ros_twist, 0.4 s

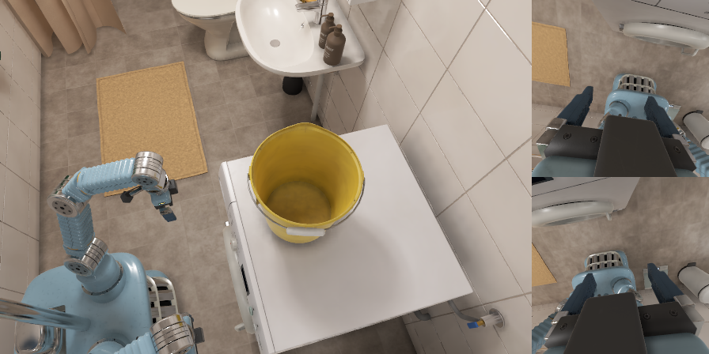R 424 -203 19, 0 0 -100, 0 -100 0, 94. L 425 203 18, 0 0 -100, 0 -100 0, 94. Camera 601 -293 1051, 12 44 -89, 96 -26 0

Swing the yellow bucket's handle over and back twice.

right_twist: {linear: {x: 0.000, y: 0.001, z: 0.021}, angular: {x: 0.00, y: 0.00, z: 0.00}}
right_gripper: {position: 0.094}
left_twist: {linear: {x: 0.000, y: 0.001, z: 0.021}, angular: {x: 0.00, y: 0.00, z: 0.00}}
left_gripper: {position: 0.094}
